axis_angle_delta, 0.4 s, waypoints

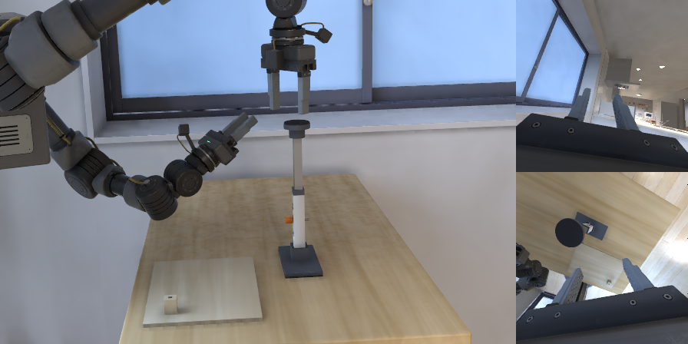R 595 -236 1116, 0 1 -100, 31 -95 -1, 72. L 627 76 1034, 82 3 58, 4 -100 0, 41. Base. Camera -36 -1617 1367, 36 90 -25, 92 -38 -3

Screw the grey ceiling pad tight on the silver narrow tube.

done
